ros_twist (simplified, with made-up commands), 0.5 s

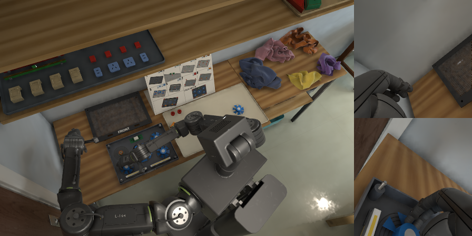R 453 186 30, 2 2 -100, 64 77 2, 29, tips 12 18 104, 20 58 106, 5 60 105, -8 37 47, -18 35 43. L 600 279 283, 0 0 -100, -97 26 0, 81, tips 13 10 103, 18 -89 104, 3 -90 105, -11 -90 102, -24 -88 86. Base. Camera 11 319 1362, 31 -36 -88, -71 -71 4

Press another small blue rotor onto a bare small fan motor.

right_twist: {linear: {x: 0.000, y: 0.001, z: 0.001}, angular: {x: 0.00, y: 0.00, z: 0.00}}
right_gripper: {position: 0.037}
right_thumb: {thumb_x: -0.003, thumb_y: -0.035, thumb_z: 0.005}
right_index: {index_x: 0.003, index_y: 0.023, index_z: 0.005}
right_middle: {middle_x: 0.000, middle_y: 0.021, middle_z: 0.003}
right_ring: {ring_x: 0.000, ring_y: 0.000, ring_z: 0.000}
right_little: {little_x: 0.000, little_y: 0.000, little_z: 0.000}
left_twist: {linear: {x: -0.001, y: -0.001, z: 0.001}, angular: {x: 0.00, y: 0.00, z: 0.00}}
left_gripper: {position: 0.081}
left_thumb: {thumb_x: 0.000, thumb_y: 0.000, thumb_z: 0.000}
left_index: {index_x: 0.000, index_y: 0.000, index_z: 0.000}
left_middle: {middle_x: 0.000, middle_y: 0.000, middle_z: 0.000}
left_ring: {ring_x: 0.000, ring_y: 0.000, ring_z: 0.000}
left_little: {little_x: 0.000, little_y: 0.000, little_z: 0.000}
cmd_vel: {linear: {x: 0.000, y: 0.000}, angular: {z: 0.000}}
